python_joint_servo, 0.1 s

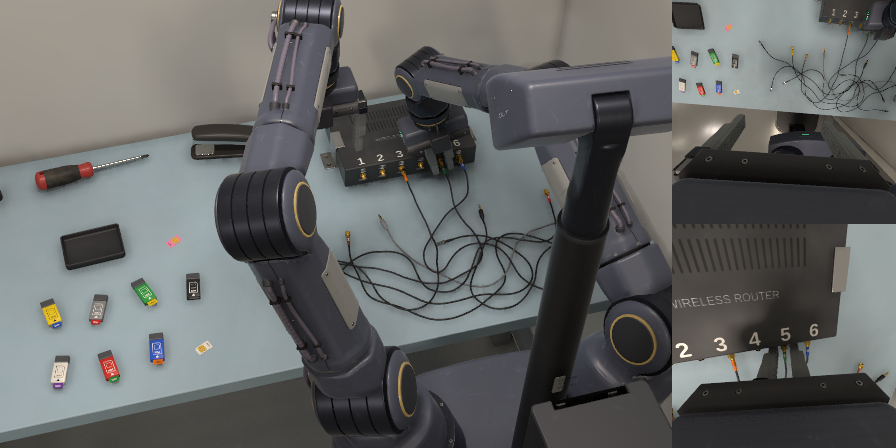R joints -24 67 -17 59 -16 65 24, 604 -86 35, 0 -20 -98, 1 -98 20, 16. L joints -23 8 -1 87 -18 93 22, 392 183 347, 0 0 -100, 0 -100 0, 110. Torso joints 535. Camera -687 410 1446, 64 -15 -75, -24 -97 -1
right.servo_j([-0.423, 1.164, -0.299, 1.030, -0.284, 1.141, 0.414])
right.gripper.move(0.016)
left.servo_j([-0.402, 0.132, -0.022, 1.524, -0.322, 1.618, 0.387])
left.gripper.move(0.110)
torso.move(0.535)

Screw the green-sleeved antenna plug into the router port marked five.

right.servo_j([-0.500, 1.249, -0.375, 0.957, -0.353, 1.236, 0.488])
